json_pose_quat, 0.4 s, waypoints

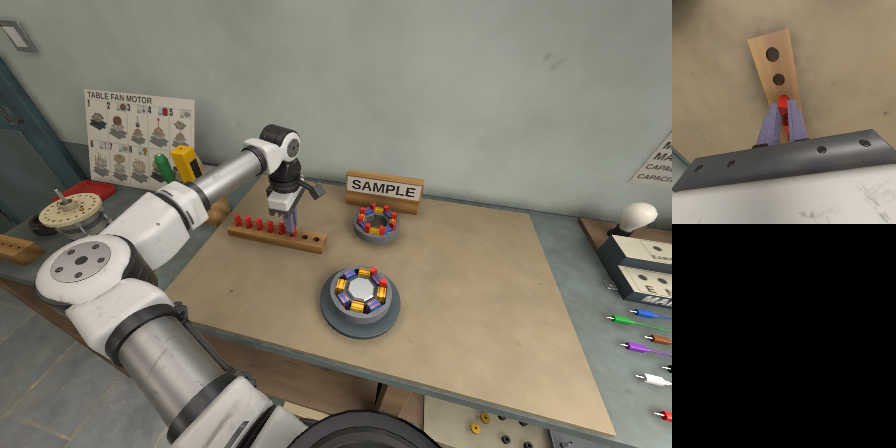R 725 256 75, 0 1 -100, -100 1 0, 12. Base. Head 14 43. Camera 251 20 552, 71 18 -68, 24 -97 0
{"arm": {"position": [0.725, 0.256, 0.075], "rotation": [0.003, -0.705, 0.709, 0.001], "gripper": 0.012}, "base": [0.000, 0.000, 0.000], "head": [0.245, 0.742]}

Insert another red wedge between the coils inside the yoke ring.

{"arm": {"position": [0.723, 0.254, 0.115], "rotation": [0.003, -0.709, 0.706, 0.000], "gripper": 0.000}, "head": [0.244, 0.742]}
